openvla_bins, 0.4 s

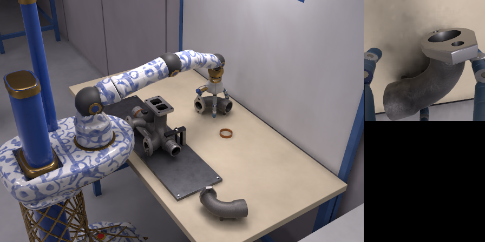R 152 -86 2152, -1 71 70, -1 -70 71, 142, tips 0 -82 147, 71 41 147, -71 41 147. Base. Camera 1231, 2 -81 -58

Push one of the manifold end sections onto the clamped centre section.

128 131 131 128 128 128 255 128 129 127 128 128 127 128 128 127 128 128 128
